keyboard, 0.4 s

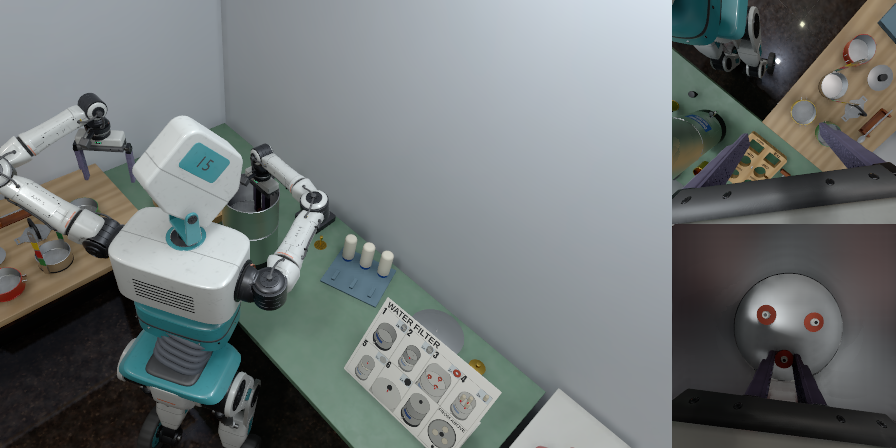R -115 1392 1383, 0 100 0, -69 0 72, 32. L -579 1180 1268, 0 100 0, -100 0 -5, 128. Base. Camera 1586, 8 72 69, 99 -11 0

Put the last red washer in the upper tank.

R> f7 x5
